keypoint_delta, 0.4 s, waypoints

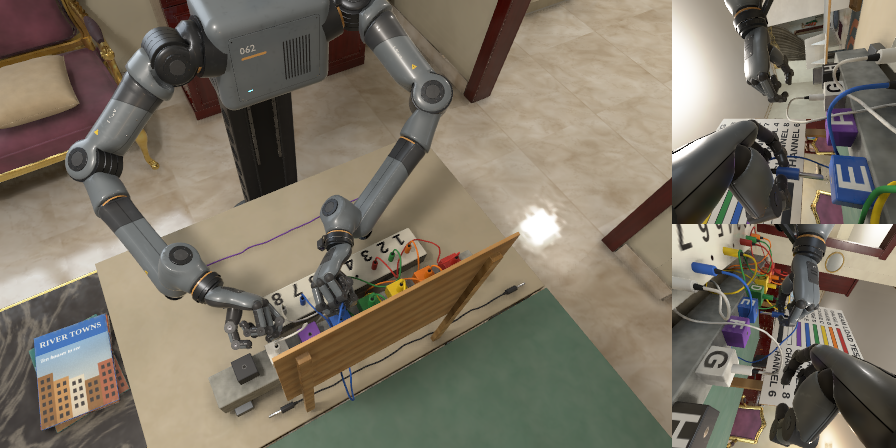R -121 847 235, 30 42 -86, 94 -27 20, 13, tips 17 26 108, 26 67 109, 6 44 75, -13 40 67. L 42 869 312, 44 38 -81, 64 50 58, 0, tips 13 -34 107, 25 -55 109, 6 -45 63, -14 -43 56. Base. Camera 1896, 3 86 52, 100 -3 0

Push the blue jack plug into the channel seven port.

R500500500504499501496501499t500499499i500500500m500500499r500500500 L500505499500502501500502501t505488495i499511493m500500500r500500500 B500500500
